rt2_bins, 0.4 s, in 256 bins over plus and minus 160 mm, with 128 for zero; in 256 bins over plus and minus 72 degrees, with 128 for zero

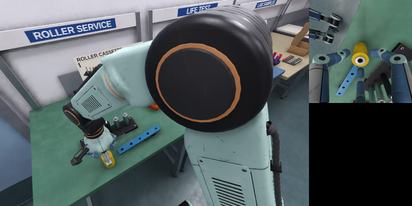R 375 171 78, -1 0 -100, 100 0 -1, 52, tips 0 -34 147, 29 17 147, -29 17 146. Base. Camera 45 164 605, 61 -41 -68, -56 -83 0

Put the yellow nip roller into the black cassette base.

0 128 128 121 128 128 128 162 128 128 128 127 128 128 128 128 128 128 128 128
